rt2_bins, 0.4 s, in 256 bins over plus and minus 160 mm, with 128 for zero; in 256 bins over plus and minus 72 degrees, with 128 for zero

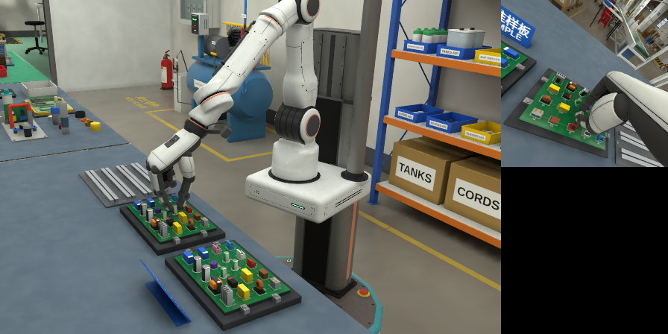R 551 -39 51, -4 3 -100, 91 -41 -5, 0, tips 23 50 176, 23 78 178, 9 64 89, -14 60 80, -31 59 72. Base. Camera 1356 882 605, -72 -60 -35, -64 76 3

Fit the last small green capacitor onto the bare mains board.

0 128 128 126 128 128 128 255 128 128 128 128 128 128 128 128 128 128 128 128 128 128 128 128 128 128
